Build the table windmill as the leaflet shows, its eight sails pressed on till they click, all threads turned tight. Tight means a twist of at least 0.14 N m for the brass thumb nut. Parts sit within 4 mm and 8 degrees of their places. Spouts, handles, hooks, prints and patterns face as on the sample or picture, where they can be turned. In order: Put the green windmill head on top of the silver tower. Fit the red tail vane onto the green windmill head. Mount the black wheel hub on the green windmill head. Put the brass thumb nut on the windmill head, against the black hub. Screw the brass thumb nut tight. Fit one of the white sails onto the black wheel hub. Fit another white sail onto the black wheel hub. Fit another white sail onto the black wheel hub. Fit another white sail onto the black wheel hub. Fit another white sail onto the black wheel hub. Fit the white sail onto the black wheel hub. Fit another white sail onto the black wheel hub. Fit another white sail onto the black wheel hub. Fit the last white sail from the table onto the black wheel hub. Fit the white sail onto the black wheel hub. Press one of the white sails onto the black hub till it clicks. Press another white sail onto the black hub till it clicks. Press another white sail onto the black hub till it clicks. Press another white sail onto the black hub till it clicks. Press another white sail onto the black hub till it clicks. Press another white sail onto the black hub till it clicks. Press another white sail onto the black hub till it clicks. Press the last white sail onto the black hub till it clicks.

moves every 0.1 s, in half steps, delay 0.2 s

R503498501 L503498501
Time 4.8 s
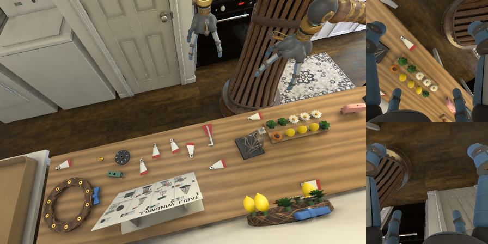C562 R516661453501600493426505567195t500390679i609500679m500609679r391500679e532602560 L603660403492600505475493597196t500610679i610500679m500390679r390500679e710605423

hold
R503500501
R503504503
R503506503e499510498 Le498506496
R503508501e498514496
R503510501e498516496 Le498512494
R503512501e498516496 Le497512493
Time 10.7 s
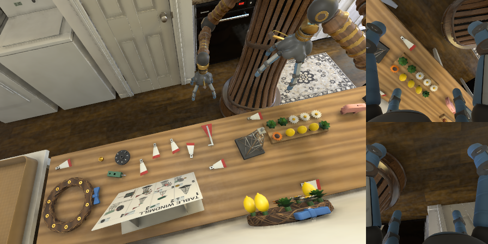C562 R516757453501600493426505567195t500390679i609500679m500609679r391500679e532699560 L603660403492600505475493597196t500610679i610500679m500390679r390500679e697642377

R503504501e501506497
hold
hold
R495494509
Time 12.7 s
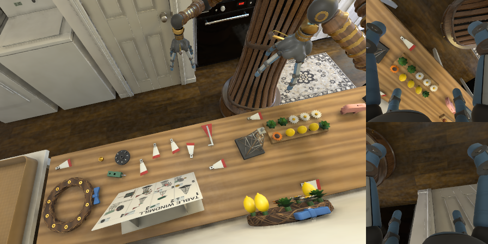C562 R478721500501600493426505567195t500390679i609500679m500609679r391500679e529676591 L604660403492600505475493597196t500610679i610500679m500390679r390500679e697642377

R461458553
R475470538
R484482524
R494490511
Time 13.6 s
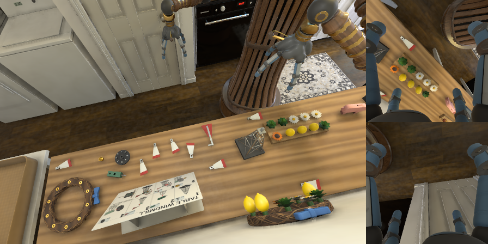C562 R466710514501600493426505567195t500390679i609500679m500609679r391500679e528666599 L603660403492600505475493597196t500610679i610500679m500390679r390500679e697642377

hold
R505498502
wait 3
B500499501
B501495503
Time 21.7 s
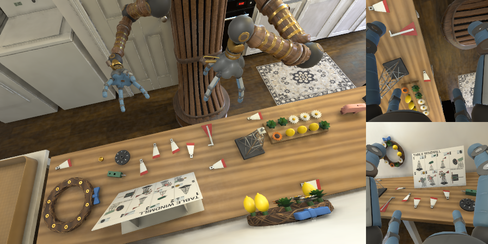C562 R414669382542500409444579475195t500390679i609500679m500609679r391500679e396660551 L534660383490600501433493574196t500610679i610500679m500390679r390500679e628642404

R522472485474480558500e458494461
R524472484469478562500e457496457
R526472483465476564500e457496453
R526472483463474564500e456496449
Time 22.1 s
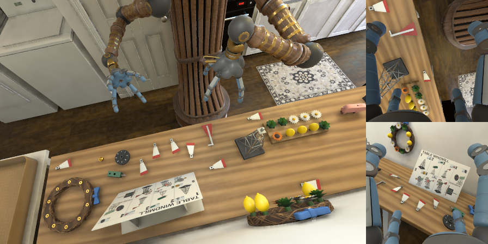C562 R419663379554505416423543453195t500390679i609500679m500609679r391500679e387659544 L534660383490600501433493574196t500610679i610500679m500390679r390500679e628642404

R524474484462474565500e457494446
R521474483460472566500e458494444
R521474483460472566500e459492441
R521476483457472565500e461492440
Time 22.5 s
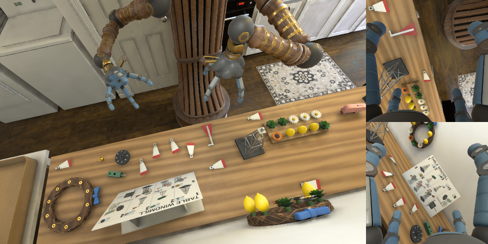C562 R424658375566512426427487433195t500390679i609500679m500609679r391500679e378658533 L534660383490600501433493574196t500610679i610500679m500390679r390500679e628642404

R518476482456472563500e464494439
R517476482458472560500e468494437
R514476481458472556500e470492441
R512478482459472553500e472492442
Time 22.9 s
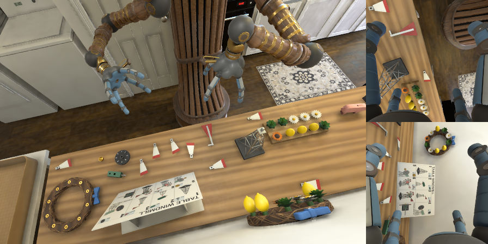C562 R428654371572524435462435434195t500390679i609500679m500609679r391500679e369656520 L534660383490600501433493574196t500610679i610500679m500390679r390500679e628642404

R510478483462472550500e475494443
R510478483463474547500e480496445
R508480484465478542500e484496450
R507480484470480538500e486496454
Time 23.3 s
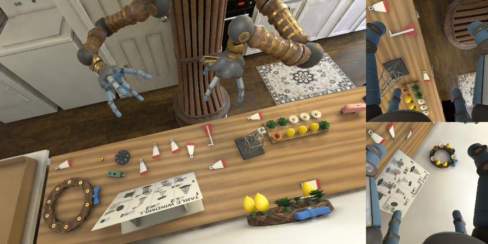C562 R430650366573535442507411455195t500390679i609500679m500609679r391500679e363654508 L534660383490600501433493574196t500610679i610500679m500390679r390500679e628642404

R506480487472482533500
R504484490476484527500
R503488490481486523500
R503486492484490519500e493498473
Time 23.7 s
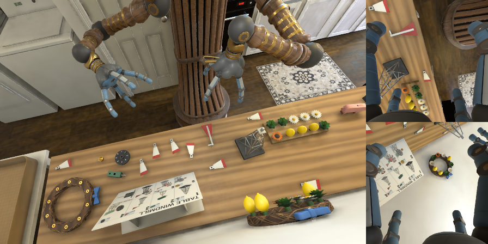C562 R431646363571542444537410479195t500390679i609500679m500609679r391500679e360653498 L534660383490600501433493574196t500610679i610500679m500390679r390500679e628642404

R505490496488492513500
R502494499492496507500
R503496501497498503500
hold
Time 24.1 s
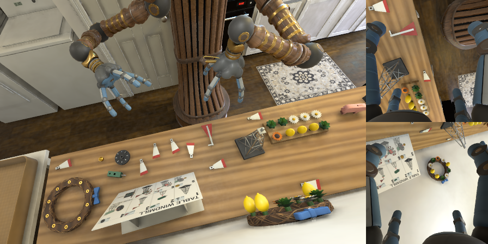C562 R432644361570546445550414492195t500390679i609500679m500609679r391500679e359652493 L534660383490600501433493574196t500610679i610500679m500390679r390500679e628642404

hold
hold
R499504509e508520499
R498514516498500501500e520544507
R495526526493502499500e539572523
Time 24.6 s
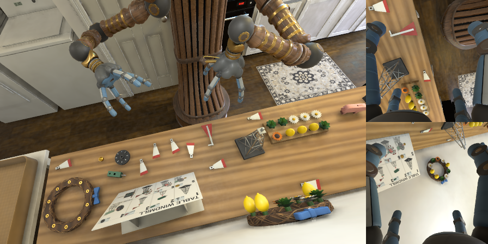C562 R432644361570546445551414493195t500390679i609500679m500609679r391500679e359652493 L534660383490600501433493574196t500610679i610500679m500390679r390500679e628642404

R493538535488502498500e553582545
R491550547484502498500e571588564
R489556552480502497500
R489560554476504499500
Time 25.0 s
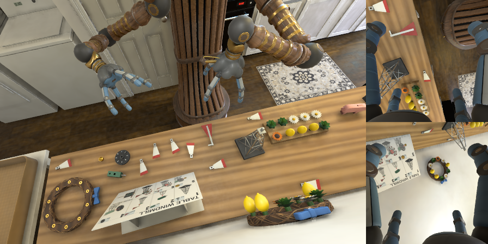C562 R430650365570543442550413497195t500390679i609500679m500609679r391500679e367666499 L534660383490600501433493574196t500610679i610500679m500390679r390500679e628642404

R491558551477504501500e597564579
R492554549478504500500e573522585
R490558549480504499500e563498591
R487560553478504500500e563490591
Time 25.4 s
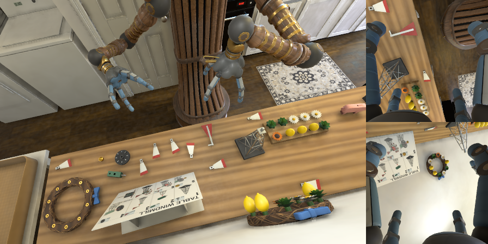C562 R427662376568530433549413511195t500390679i609500679m500609679r391500679e390686517 L534660383490600501433493574196t500610679i610500679m500390679r390500679e628642404

R488562555477506501500e572494581
R488562555478506500500e589514561
R489558552478506500500e600530539
R491554547481504501500e589526527
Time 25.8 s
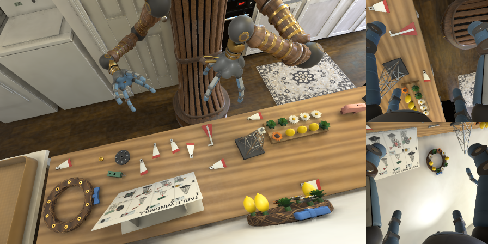C562 R425675386565517426549416524195t500390679i609500679m500609679r391500679e407686537 L534660383490600501433493574196t500610679i610500679m500390679r390500679e628642404

R491550542486504502500e567516521
R494538533492502501500
R496524523
R498510512
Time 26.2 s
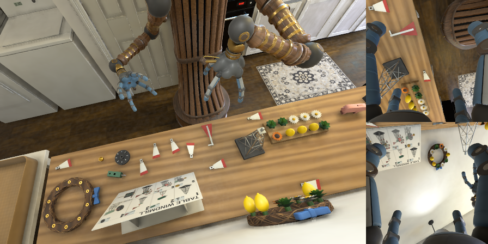C562 R422687396561505421550421534195t500390679i609500679m500609679r391500679e428691544 L534660383490600501433493574196t500610679i610500679m500390679r390500679e628642404

hold
hold
R506496493
R510494481499500498500
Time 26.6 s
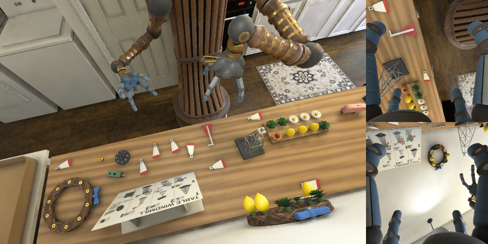C562 R421691399561504421550421535195t500390679i609500679m500609679r391500679e430692545 L534660383490600501433493574196t500610679i610500679m500390679r390500679e628642404

R515490462496498495500
R521488444491498493500e487532451
R526484425487498490500e488542434
R529482413486498486500e495550418
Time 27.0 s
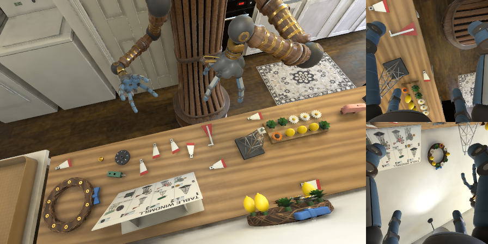C562 R423690394562502421549421536195t500390679i609500679m500609679r391500679e429694541 L534660383490600501433493574196t500610679i610500679m500390679r390500679e628642404

R532482409486498486500e502554409
R531482412486498486500e510550407
R529482422487498488500e513542415
R523484435490500491500e514532428
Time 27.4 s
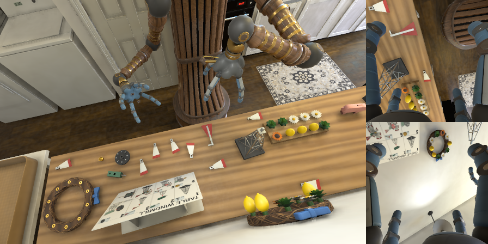C562 R429686376564489424540420545195t500390679i609500679m500609679r391500679e427705524 L534660383490600501433493574196t500610679i610500679m500390679r390500679e628642404

R515488457493500494500e510522451
R510492477
R505496491500502500500
R502496499
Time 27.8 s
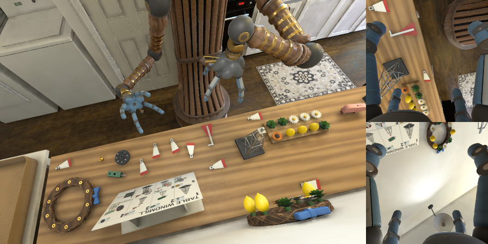C562 R434683361564478426533422552195t500390679i609500679m500609679r391500679e430712508 L534660383490600501433493574196t500610679i610500679m500390679r390500679e628642404

hold
hold
R498492494497502497500
R494486485493504494500
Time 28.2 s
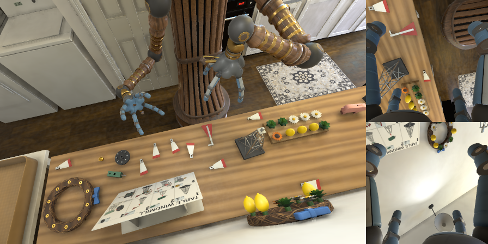C562 R434682360563478426534422552195t500390679i609500679m500609679r391500679e430712507 L534660383490600501433493574196t500610679i610500679m500390679r390500679e628642404

R488476470489506489500
R481464458482508483500
R476454445478512479500e547528418
R473448438476514477500e554526405
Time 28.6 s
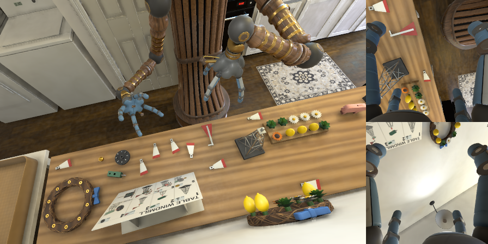C562 R432679356560471425532423555195t500390679i609500679m500609679r391500679e433715502 L534660383490600501433493574196t500610679i610500679m500390679r390500679e628642404

R467444436476514477500e564522392
R464438439479512476500e569516383
R460432454491510484500
R456430472505508491500
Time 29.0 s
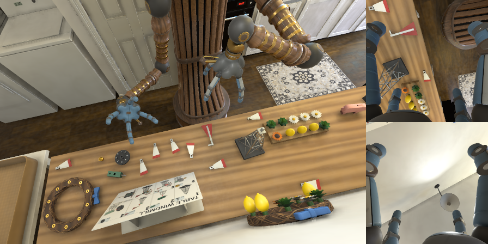C562 R425668342547450428525429566195t500390679i609500679m500609679r391500679e445721482 L534660383490600501433493574196t500610679i610500679m500390679r390500679e628642404

R452430489514506497500
R453436502518502501500
R455442507522498506500
R456444509525498507500
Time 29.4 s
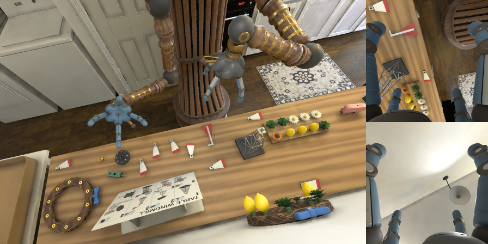C562 R416654335540447425522426564195t500390679i609500679m500609679r391500679e460720457 L534660383490600501433493574196t500610679i610500679m500390679r390500679e628642404

R457444511525498507500
R458444513525498507500
R456440514525498507500
R453436512525498509500
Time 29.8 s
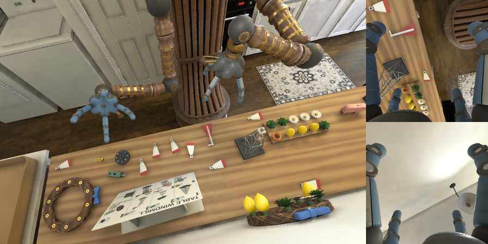C562 R406642336543463418525417550195t500390679i609500679m500609679r391500679e459715435 L534660383490600501433493574196t500610679i610500679m500390679r390500679e628642404

R451434513527498508500
R447428513532496509500
R443426514534496510500
R450440509532498511500
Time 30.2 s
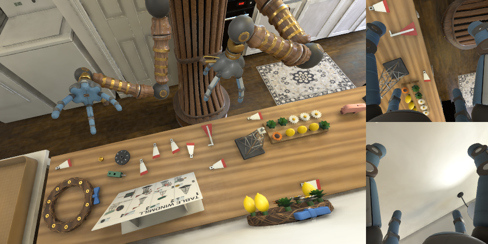C562 R395630338546482413529410534195t500390679i609500679m500609679r391500679e445703414 L534660383490600501433493574196t500610679i610500679m500390679r390500679e628642404

R463460504528500510500e415448481
R473478498526500511500e414474517
R482504488529500512500e423490538
R489530479531502513500e437498543
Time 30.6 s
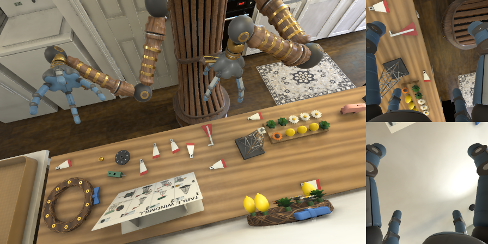C562 R384619339549507413535407512195t500390679i609500679m500609679r391500679e424686402 L533660383490600501433493574196t500610679i610500679m500390679r390500679e628642404

R498552468534504514500e456506540
R504566462534506514500e470508532
R505572459532506515500e478506526
R506572461532504515500e479502522
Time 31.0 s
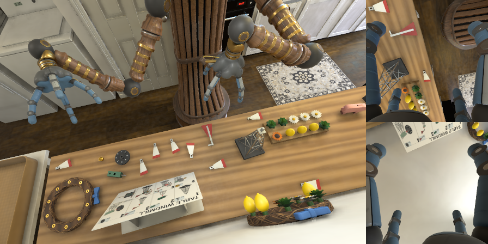C562 R381626334546533417544411489195t500390679i609500679m500609679r391500679e409685410 L533660383490600501433493574196t500610679i610500679m500390679r390500679e628642404

R506572461535504516500e478496515
R508572460535506516500e480492508
R507572458533506517500e482488503
R507572458533504517500e482484499
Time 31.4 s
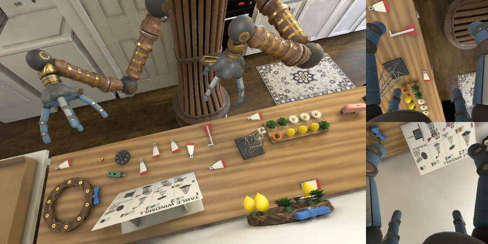C562 R381643325538558428553423465195t500390679i609500679m500609679r391500679e403685415 L534660383490600501433493574196t500610679i610500679m500390679r390500679e628642404

R507572458534504514500e484478492
R507572458534506514500e487476484
R507572458533506517500e479470485
R509572458533504517500e466458490
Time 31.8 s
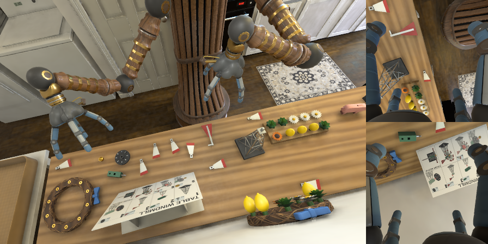C562 R382661316528579445560441446195t500390679i609500679m500609679r391500679e399682415 L534660383490600501433493574196t500610679i610500679m500390679r390500679e628642404

R507572458533504517500e458446487
R507572458533506517500e461436479
R506572457532506515500e469426467
R506570457532504515500e491426450
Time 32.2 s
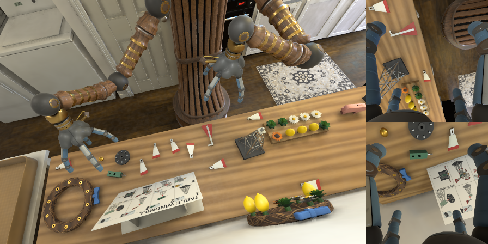C562 R383679307516593467563465431195t500390679i609500679m500609679r391500679e392673413 L534660383490600501433493574196t500610679i610500679m500390679r390500679e628642404

R507564463529504512500e515442440
R509552468522504511500
R508534477515502509500
R507518486509500505500
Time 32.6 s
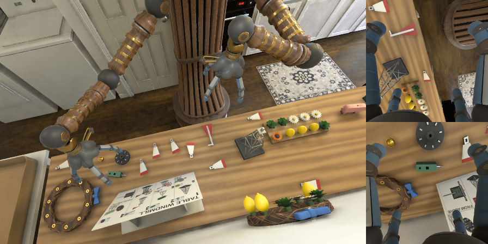C562 R383695299505600492563491423195t500390679i609500679m500609679r391500679e390659403 L534660383490600501433493574196t500610679i610500679m500390679r390500679e628642404

hold
hold
hold
hold
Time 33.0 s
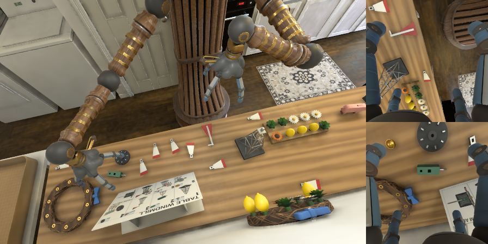C562 R383701295500600500562500422195t500390679i609500679m500609679r391500679e394654397 L534660383490600501433493574196t500610679i610500679m500390679r390500679e628642404

hold
R504496500
hold
hold
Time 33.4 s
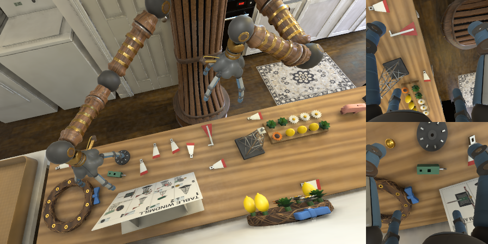C562 R383701295500600500563500422195t500390679i609500679m500609679r391500679e394654397 L534660383490600501433493574196t500610679i610500679m500390679r390500679e628642404

hold
R502504504t500506500i494500500m500494500r506500500
R503514503t500512500i488500500m500488500r512500500
R503532503t500511500i489500500m500489500r511500500
R502546504t500509500i489500500m500489500r511500500
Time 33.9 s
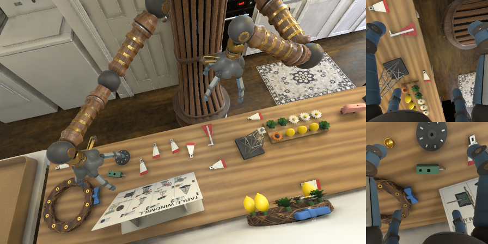C562 R383702295500600500563500422192t500394679i606500679m500606679r394500679e394655397 L534660383490600501433493574196t500610679i610500679m500390679r390500679e628642404

R501552502t500506500i489500500m500489500r511500500
R501550502t500505500i489500500m500489500r511500500
R503536503t500505500i489500500m500489500r511500500
R503520503t500507500i489500500m500489500r511500500
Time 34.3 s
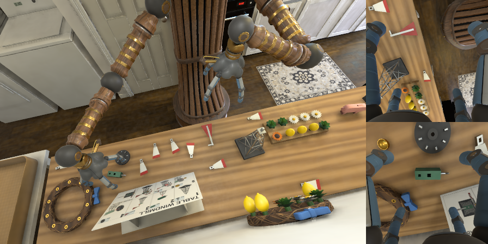C562 R383713295501600500563500422164t500406679i591500679m500591679r409500679e395658398 L534660383490600501433493574196t500610679i610500679m500390679r390500679e628642404

R502506504t500508500i489500500m500489500r511500500
R502500504t500509500i489500500m500489500r511500500
Rt500509500i489500500m500489500r511500500
Rt500509500i489500500m500489500r512500500
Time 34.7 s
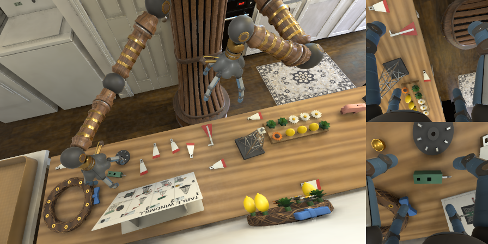C562 R383717295500600500563500422143t500415679i578500679m500578679r422500679e397661398 L534660383490600501433493574196t500610679i610500679m500390679r390500679e628642404

Rt500509500i488500500m500488500r512500500
Rt500509500i488500500m500488500r512500500
Rt500510500i488500500m500488500r512500500
R500496504t500511500i488500500m500488500r513500500
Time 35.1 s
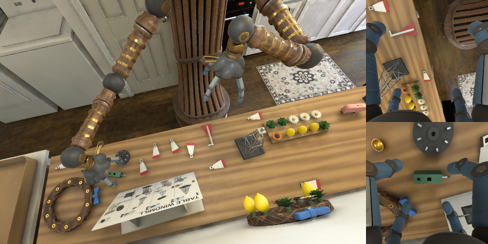C562 R383717295500600500563500422118t500426679i564500679m500564679r436500679e397661398 L534660383490600501433493574196t500610679i610500679m500390679r390500679e628642404

Rt500512500i487500500m500487500r513500500
Rt500512500i487500500m500487500r512500500
Rt500513500i494500500m500494500r506500500
Rt500513500i495500500m500495500r504500500
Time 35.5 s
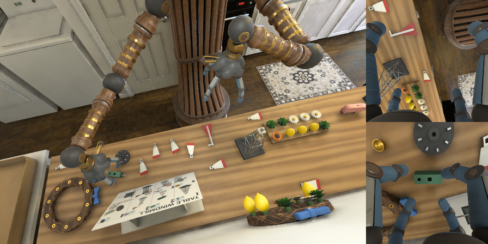C562 R383717295500600500563500422089t500440679i550500679m500550679r451500679e396661399 L534660383490600501433493574196t500610679i610500679m500390679r390500679e628642404

Rt500502499i496500499m500496499r504500499
Rt500510496i482500494m500482494r517500494
R503498503t500503500i499500500m500499500r501500500
R503506503
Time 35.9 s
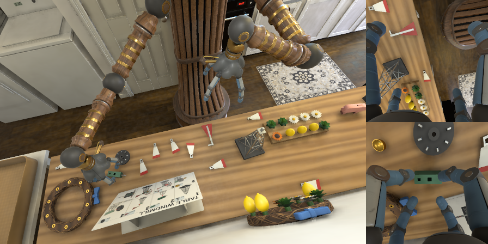C562 R383717295500600500563500422071t500451679i542500679m500542679r458500679e396661399 L534660383490600501433493574196t500610679i610500679m500390679r390500679e628642404

R505516502501500502500i507500502m500507502r494500502
R505532502t500501501i504500501m500504501r496500501
R507544501t500502500
R505544502
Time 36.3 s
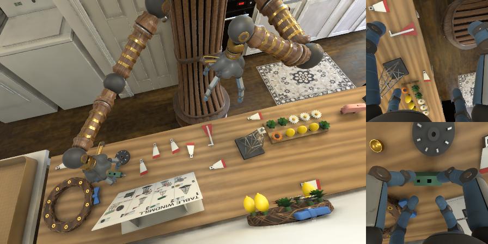C562 R384720295500600500563500422066t500455679i541500679m500541679r459500679e397661398 L534660383490600501433493574196t500610679i610500679m500390679r390500679e628642404

R503536503
R502524504
R502516504
R502506504
